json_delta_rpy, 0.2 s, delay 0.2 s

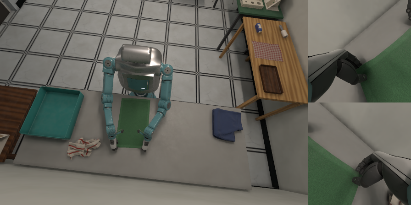R 682 -127 824, -4 8 -100, 100 2 -4, 20, tips 15 29 124, 21 65 125, 4 65 125. L 664 118 824, -5 -9 -100, -100 -2 5, 20, tips 15 -30 124, 21 -64 126, 4 -64 125. Base. Camera 802 140 2195, -39 2 -92, -10 99 6

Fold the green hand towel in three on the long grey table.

{"right": {"position": {"x": 0.8, "y": 0.2, "z": 0.3}, "rotation": {"roll": 0.0, "pitch": -0.3, "yaw": 0.0}, "grip": 0.34, "thumb": {"thumb_x": -0.1, "thumb_y": -2.7, "thumb_z": 0.0}, "index": {"index_x": 0.0, "index_y": 1.5, "index_z": 0.0}, "middle": {"middle_x": 0.0, "middle_y": 2.9, "middle_z": 0.0}}, "left": {"position": {"x": 0.5, "y": -0.1, "z": 0.2}, "rotation": {"roll": 0.0, "pitch": -0.4, "yaw": 0.0}, "grip": 0.32, "thumb": {"thumb_x": -0.1, "thumb_y": 2.5, "thumb_z": 0.0}, "index": {"index_x": 0.0, "index_y": -1.1, "index_z": 0.0}, "middle": {"middle_x": 0.0, "middle_y": -2.2, "middle_z": 0.0}}}
